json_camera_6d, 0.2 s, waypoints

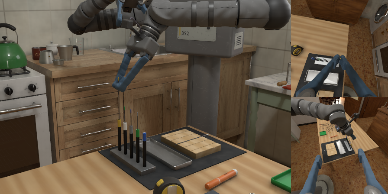R -30 -264 1213, 24 79 -56, -91 -2 -41, 124. L -76 -32 988, -48 87 -11, -58 -23 78, 1. Camera 459, 0 -96 -27
{"right": {"position": [-0.030, -0.264, 1.213], "rotation": [0.336, -0.610, -0.718, -0.912, -0.020, -0.410], "gripper": 0.124}, "left": {"position": [-0.076, -0.032, 0.988], "rotation": [-0.656, -0.442, -0.612, -0.579, -0.226, 0.784], "gripper": 0.001}}

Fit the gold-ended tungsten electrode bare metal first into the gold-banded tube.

{"right": {"position": [-0.030, -0.264, 1.213], "rotation": [0.336, -0.610, -0.718, -0.912, -0.019, -0.410], "gripper": 0.124}, "left": {"position": [-0.076, 0.015, 1.001], "rotation": [-0.655, -0.443, -0.612, -0.578, -0.226, 0.784], "gripper": 0.000}}
